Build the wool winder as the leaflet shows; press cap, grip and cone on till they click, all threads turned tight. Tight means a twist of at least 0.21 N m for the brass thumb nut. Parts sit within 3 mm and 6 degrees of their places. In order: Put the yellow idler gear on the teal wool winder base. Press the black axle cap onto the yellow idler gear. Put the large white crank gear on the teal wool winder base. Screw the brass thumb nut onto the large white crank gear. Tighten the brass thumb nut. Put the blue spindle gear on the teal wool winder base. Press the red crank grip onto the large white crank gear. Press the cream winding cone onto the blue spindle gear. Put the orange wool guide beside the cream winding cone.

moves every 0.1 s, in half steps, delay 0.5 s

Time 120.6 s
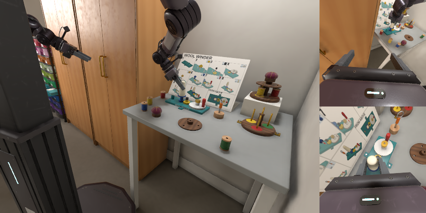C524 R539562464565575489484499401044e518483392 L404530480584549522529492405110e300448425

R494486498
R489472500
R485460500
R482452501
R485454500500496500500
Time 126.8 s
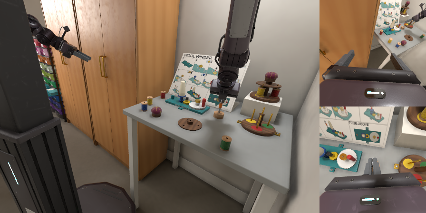C524 R580562428527575560591500458003e546442355 L404530480584549522529492405110e300448425

R413486522501512498500
R405490526502512501500
R405490530502510501500
R409488536499510502500
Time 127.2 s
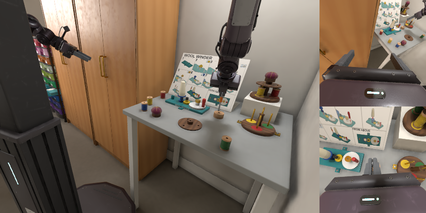C524 R576555429529576559590500456003e547435353 L404530480584549522529492405110e300449425

R413486544497508501500
R420486553497506501500
R425486562497506503500
R438486572497506503500e494546545
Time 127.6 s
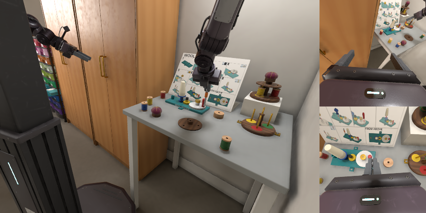C524 R559553434534575557586500449003e546436353 L404530480584549522529492405110e300449425

R449488581499506502500e490550554
R464494587501506498500
R475502587503506497500
R482512575503506499500
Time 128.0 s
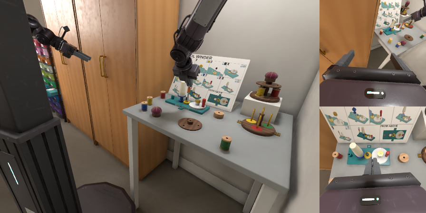C524 R538550445537577553582500443003e545446359 L404530480584549522529492405110e300449425

R488518556503506499500
R494518530
R498514510
hold
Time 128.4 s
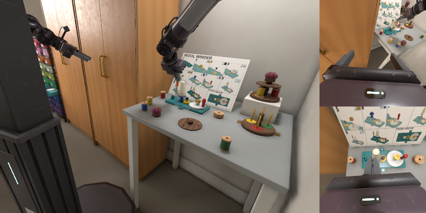C524 R529548462539577551580500439003e543455368 L404530480584549522529492405110e300448425

hold
R502500496
R501500498
hold
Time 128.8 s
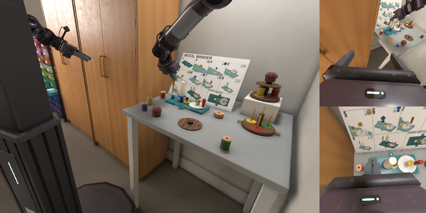C524 R526552475542576550577500436003e538464378 L404530480584549522529492405110e299448425

hold
hold
hold
hold
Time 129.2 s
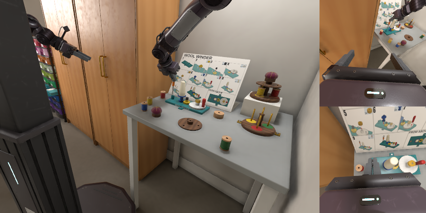C524 R526553475541576551577500436003e538464378 L404530480584549522529492405110e299448425

hold
hold
R502500496
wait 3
R501500498
R502502496
R502504496
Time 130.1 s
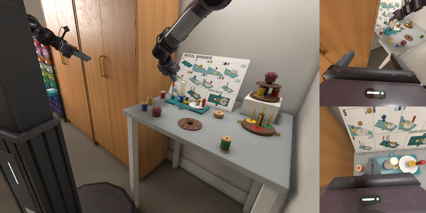C524 R526553475541576550577500436003e538464378 L404530480584549522529492405110e299448425

R501506498
R498506499
R498508499
R501508498
R501506498
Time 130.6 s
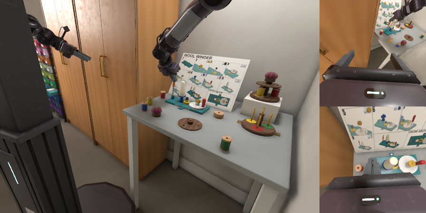C524 R526554475541576550577500436003e538464378 L404530480584549522529492405110e299448425

hold
R500502496500502500500
hold
hold
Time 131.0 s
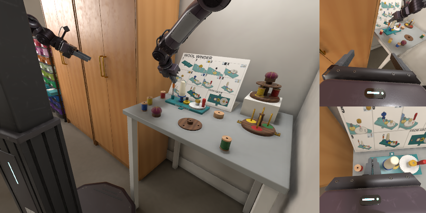C524 R526556475541576550577500437003e538465379 L404530480584549522529492405110e299448425

R499508497
R499518497
R499520497
R502516496498500499519
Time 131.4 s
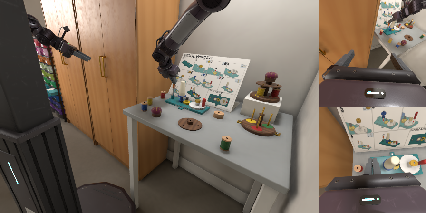C524 R527556475542575551577500436003e537465379 L404530480584549522529492405110e299448425

R500508496
hold
R499500497
hold
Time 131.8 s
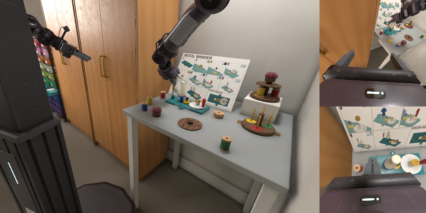C524 R526560475542575551577500436003e536467380 L404530480584549522529492405110e299448425

hold
hold
hold
hold
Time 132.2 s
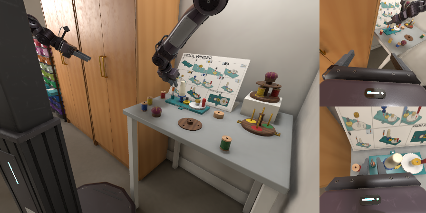C524 R526561475542575550577500436022e536467380 L404530480584549522529492405110e299448425

R498484495
R494470489
R490458483
R485452474
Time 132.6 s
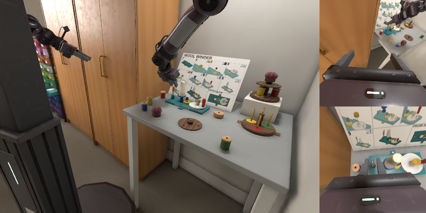C524 R526561475542576550577500436022e536467381 L404530480584549522529492405110e299448425

R480462459503500499500
R472478441503500497500
R465488423500498500500
R459490410
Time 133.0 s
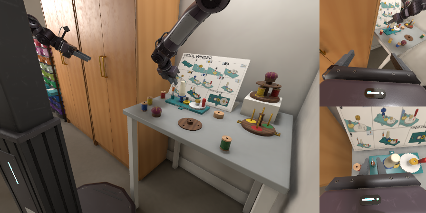C524 R525555473542576550577500436022e538465378 L404530480584549522529492405110e299448425

R462486413499500502500
R467484428
R478488450500502500500
R487494469
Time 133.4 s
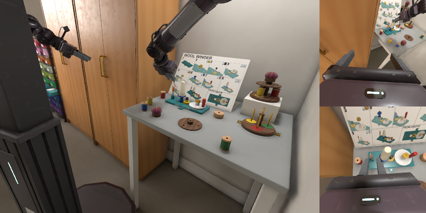C524 R519549461542575551577500437022e541459372 L404530480584549522529492405110e299448425

R495496487
hold
R499500497
hold
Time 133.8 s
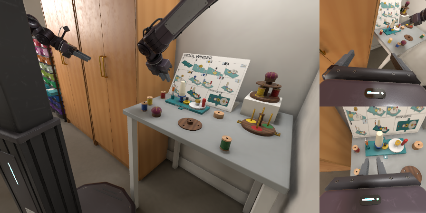C524 R512546446541576551577500436022e543456369 L404530480584549522529492405110e300448425

hold
hold
hold
hold
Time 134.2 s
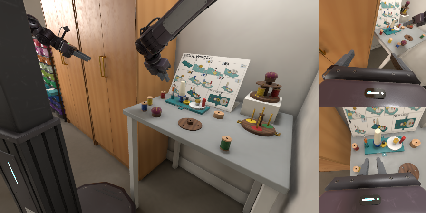C524 R511546444542576551577500436022e543456368 L404530480584549522529492405110e300449425

hold
hold
hold
hold
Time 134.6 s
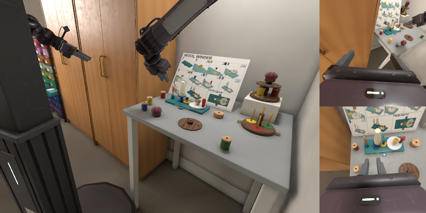C524 R511546444542576551577500436022e543456369 L404530480584549522529492405110e300448425

hold
hold
hold
hold
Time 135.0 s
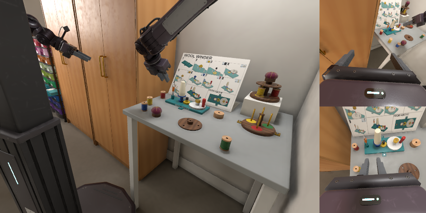C524 R511546444542576551577500436022e543456369 L404530480584549522529492405110e300448425

done
